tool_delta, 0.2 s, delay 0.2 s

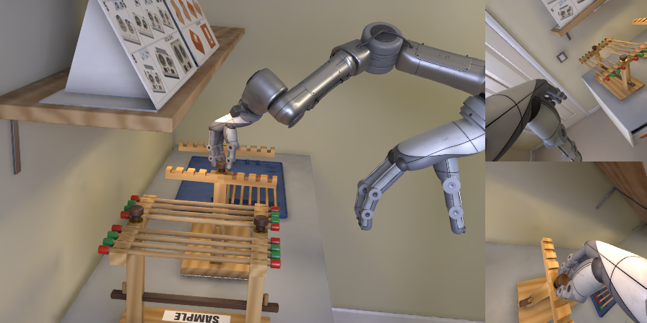R -22 448 1351, 0 100 0, -71 0 71, 20, tips 15 30 136, 28 67 137, 6 66 138, -11 75 132. L 244 295 700, 0 100 0, 100 0 -7, 104, tips 9 10 133, 25 -112 135, 6 -113 135, -11 -113 131. Base. Camera 755, 2 31 95, 100 -6 0

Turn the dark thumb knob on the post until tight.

R500499499500500501485t504521492i498496499m500497498r500500500 L499500500
